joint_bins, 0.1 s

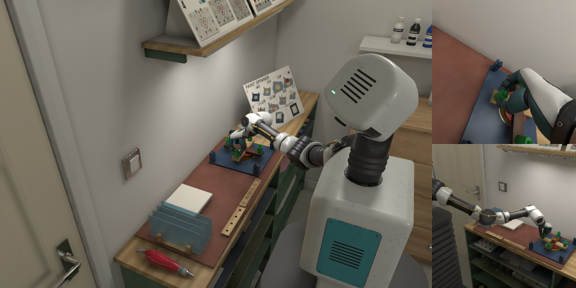R joints 36 44 47 49 -57 -24, 515 -631 87, 2 0 -100, 99 -15 2, 17, tips 15 30 125, 23 63 126, 6 62 126, -10 43 56, -22 42 51. Torso joints 443. Base. Camera 10 583 970, 38 -75 -54, -90 -45 -1

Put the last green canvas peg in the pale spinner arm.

128 128 128 128 128 128 4 128 126 129 129 129 129 128 130 129 128 128 128 128 128 128 128 128 128 128
